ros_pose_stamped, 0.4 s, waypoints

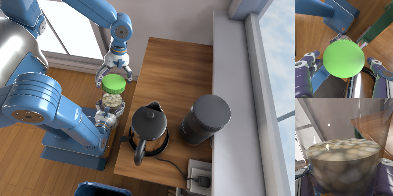R 441 65 0, -3 94 -33, 98 -3 -17, 75, tips 0 -49 145, 12 44 146, -12 44 146. L 469 89 153, -18 -33 -93, 82 47 -33, 117, tips 0 68 146, 12 -67 147, -12 -67 147. Camera 676 -246 722, -8 45 -89, 98 19 0
right_pose: {position: {x: 0.4408, y: 0.0655, z: 0.0003}, orientation: {x: -0.619, y: -0.530, z: -0.364, w: 0.451}}
right_gripper: {position: 0.0750}
right_thumb: {thumb_x: 0.0000, thumb_y: -0.0485, thumb_z: 0.1448}
right_index: {index_x: 0.0115, index_y: 0.0435, index_z: 0.1458}
right_middle: {middle_x: -0.0115, middle_y: 0.0437, middle_z: 0.1459}
left_pose: {position: {x: 0.4687, y: 0.0891, z: 0.1527}, orientation: {x: 0.477, y: 0.858, z: -0.192, w: 0.001}}
left_gripper: {position: 0.1173}
left_thumb: {thumb_x: 0.0000, thumb_y: 0.0678, thumb_z: 0.1458}
left_index: {index_x: 0.0115, index_y: -0.0668, index_z: 0.1468}
left_middle: {middle_x: -0.0115, middle_y: -0.0666, middle_z: 0.1469}

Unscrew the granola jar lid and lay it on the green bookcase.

right_pose: {position: {x: 0.4401, y: 0.0643, z: 0.0022}, orientation: {x: -0.621, y: -0.532, z: -0.362, w: 0.448}}
right_gripper: {position: 0.0599}
right_thumb: {thumb_x: 0.0000, thumb_y: -0.0173, thumb_z: 0.1401}
right_index: {index_x: 0.0115, index_y: 0.0182, index_z: 0.1422}
right_middle: {middle_x: -0.0115, middle_y: 0.0183, middle_z: 0.1422}
left_pose: {position: {x: 0.4678, y: 0.0852, z: 0.1534}, orientation: {x: 0.478, y: 0.861, z: -0.175, w: 0.002}}
left_gripper: {position: 0.0892}
left_thumb: {thumb_x: 0.0000, thumb_y: 0.0537, thumb_z: 0.1456}
left_index: {index_x: 0.0115, index_y: -0.0498, index_z: 0.1466}
left_middle: {middle_x: -0.0115, middle_y: -0.0496, middle_z: 0.1467}
